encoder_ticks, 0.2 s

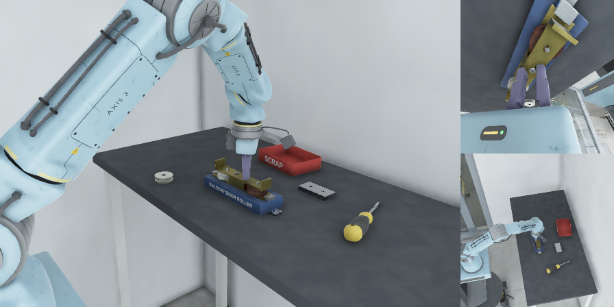R joints 21 40 41 98 -48 64 -118, 579 58 64, 0 0 -100, -73 -68 0, 17. Torso joints 432. Base. Camera 9 -577 412, 60 73 -33, 77 -63 1
2289,2498,2519,3165,1500,2774,705,17,432,0,0,2048

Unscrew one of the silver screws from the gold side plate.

2249,2476,2457,3171,1559,2747,971,17,432,0,0,2048
